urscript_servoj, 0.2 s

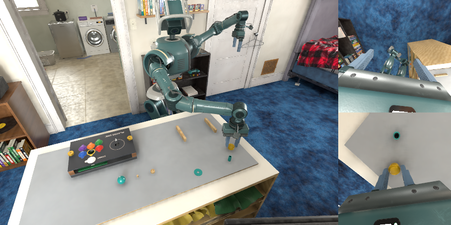R joints 73 42 -69 60 -106 91 78, 582 -360 900, 1 0 -100, -88 -47 -1, 34. L joints 128 69 -97 106 112 -113 71, 370 347 1169, 0 0 -100, 50 -86 0, 110. Torso joints 397. Base. Camera 662 -1070 1573, -43 69 -58, 85 52 -2
servoj([1.2707, 0.7277, -1.2053, 1.0393, -1.8444, 1.5842, 1.3535]) # right
rq_move(176) # right
servoj([2.2395, 1.2070, -1.6886, 1.8543, 1.9615, -1.9808, 1.2425]) # left
rq_move(0) # left
set_torso([0.397])
set_base([0.000, 0.000, 0.0000])

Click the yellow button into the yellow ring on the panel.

rq_move(255) # right
set_base([0.000, 0.000, 0.0001])
